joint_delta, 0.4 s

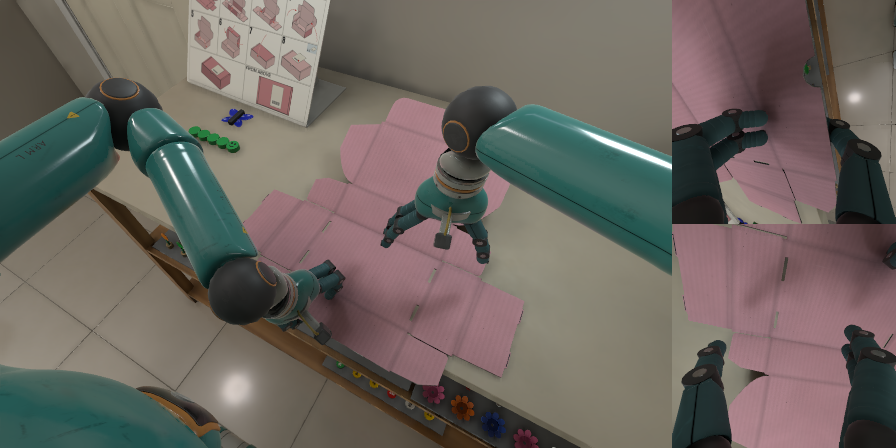R joints 117 60 -84 99 98 -82 -38, 525 -131 851, 0 1 -100, -22 98 1, 126, tips 0 -75 146, 12 74 147, -12 74 147. L joints 107 39 -91 132 50 -88 99, 389 12 760, 42 -6 -91, -84 36 -41, 47, tips 0 41 147, 12 -23 128, -12 -24 129. Torso joints 374. Base. Camera 206 -155 1320, 49 31 -81, 48 -87 -4

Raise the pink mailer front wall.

R460505481542457543667499t500500500i500500500m500499500 L498500499499497502499493t500494500i500501499m500502499 B500500500
